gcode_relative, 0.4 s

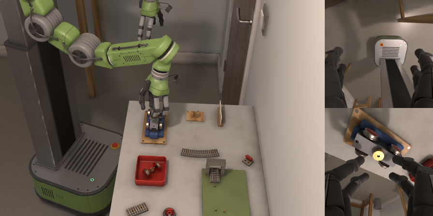R 521 -221 96, -13 -17 -98, 80 -60 0, 50, tips 18 -33 147, 18 33 147, -18 28 146, -18 -28 146. L 350 169 160, 0 0 -100, 0 -100 0, 126, tips 18 74 147, 18 -74 147, -18 -74 147, -18 74 147. Base. Camera 982 -1265 1148, -28 69 -67, 93 38 1

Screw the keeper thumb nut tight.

T1 G91 G1 X-0.9 Y0.1 Z58.3 A0.0 B0.0 C0.0 S69.3
T1 M100 (thumb) 0.0 -2.9 0.0
T1 M100 (index) 0.0 2.9 0.0
T1 M100 (middle) 0.0 6.3 0.2
T1 M100 (ring) 0.0 -5.3 0.2
